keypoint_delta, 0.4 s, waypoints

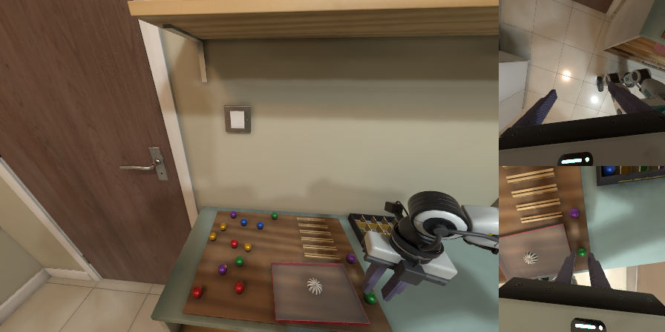R 311 467 201, 1 100 0, 93 -1 -38, 30. L -445 335 -47, 0 100 0, 93 0 36, 128. Base. Head -21 30. Camera 530, 0 50 87, 100 0 0

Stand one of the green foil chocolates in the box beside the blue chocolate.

R501524501499499499499499499 L500500500 B500500500 E500500
